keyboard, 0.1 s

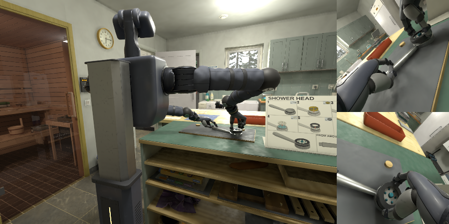R 437 294 1006, 0 100 0, 87 0 50, 68, tips 15 6 125, 24 89 126, 6 88 125, -10 40 63, -21 40 57. L 285 326 1117, 34 93 11, -88 36 -31, 0, tips 33 -78 95, 29 -110 121, 5 -40 64, -10 -38 59, -22 -37 55. Base. Camera 345, -1 16 99, 100 3 0

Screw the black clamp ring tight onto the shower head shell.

R> w1 e11 x15
